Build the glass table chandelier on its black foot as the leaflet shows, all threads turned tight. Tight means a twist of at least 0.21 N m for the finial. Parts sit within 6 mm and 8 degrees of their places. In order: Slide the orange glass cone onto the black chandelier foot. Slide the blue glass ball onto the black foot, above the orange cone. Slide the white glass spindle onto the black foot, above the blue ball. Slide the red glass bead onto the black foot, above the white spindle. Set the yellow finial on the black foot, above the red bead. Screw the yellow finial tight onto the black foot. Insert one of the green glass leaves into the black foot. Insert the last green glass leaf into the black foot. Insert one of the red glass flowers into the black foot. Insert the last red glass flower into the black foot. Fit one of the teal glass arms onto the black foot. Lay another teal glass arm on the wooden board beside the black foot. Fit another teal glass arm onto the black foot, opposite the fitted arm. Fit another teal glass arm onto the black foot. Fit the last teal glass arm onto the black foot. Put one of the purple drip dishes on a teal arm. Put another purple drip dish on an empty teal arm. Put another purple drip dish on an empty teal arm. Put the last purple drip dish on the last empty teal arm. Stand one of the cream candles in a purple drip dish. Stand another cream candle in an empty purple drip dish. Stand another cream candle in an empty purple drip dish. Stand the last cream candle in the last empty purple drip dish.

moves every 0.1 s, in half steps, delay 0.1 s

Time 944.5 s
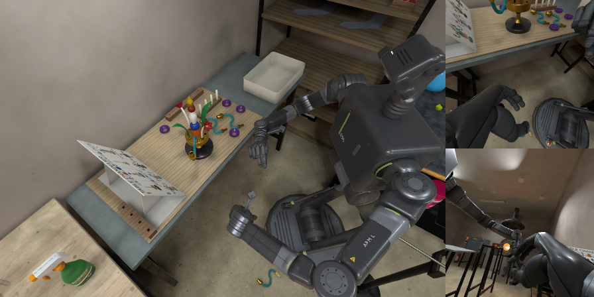C553 R537727390505536407453419465023t515528625i524565625m506565625r490541566l479539559e609723482 L519750342560578518569462438029t515475624i524431625m507431625r490460566l478461559e561675270

R533600528502516466500 L534608492510494503500
R534600532504514468500 L539608488510492505500
R532598536506514468500 L539606486508490506500
R532596538508514470500 L541604484506490508500
R534596542509514472500 L541604482503488510500e540552498
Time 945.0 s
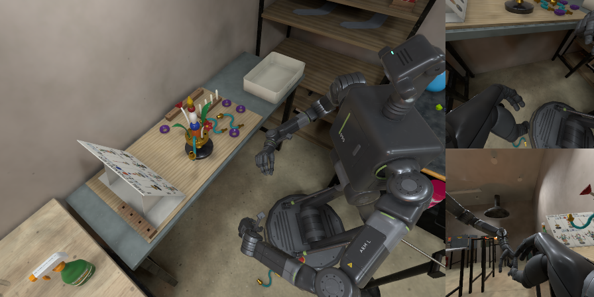C553 R544751397504537407429436471023t515528625i524565625m506565625r490541566l479539559e624725478 L527775340556578527573469440029t515475624i524431625m507431625r490460566l478461559e570691269

R536594546509512472500e540498492 L545606478503486510500e542552500
R538590546509510472500e532496494 L545602474501486512500
R540590548511510473500e526494499 L548602470497486514500
R541586550511510475500e520492505 L548598468493486516500
R541584556513510475500 L552598467491484516500
